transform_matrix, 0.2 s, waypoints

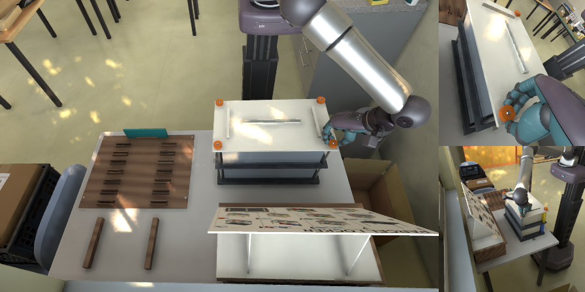R 524 182 252, 0 0 -100, -68 -73 0, 14, tips 8 32 122, 25 63 125, 5 58 123, -10 43 56, -22 42 51. Base. Camera 1000 -124 917, -57 -6 -82, -3 100 -6
matrix: 0.730 -0.683 -0.002 0.524 -0.683 -0.730 -0.003 0.182 0.000 0.003 -1.000 0.252; gripper: 0.014; thumb: 0.008 0.032 0.122; index: 0.025 0.063 0.125; middle: 0.005 0.058 0.123; ring: -0.010 0.043 0.056; little: -0.022 0.042 0.051
base: 0.000 0.000 0.000

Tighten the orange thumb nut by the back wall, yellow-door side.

matrix: 0.634 -0.773 -0.004 0.527 -0.773 -0.634 -0.003 0.179 0.000 0.005 -1.000 0.253; gripper: 0.001; thumb: 0.026 0.062 0.109; index: 0.020 0.044 0.118; middle: 0.005 0.046 0.117; ring: -0.010 0.043 0.055; little: -0.021 0.041 0.052
base: 0.000 0.000 -0.001
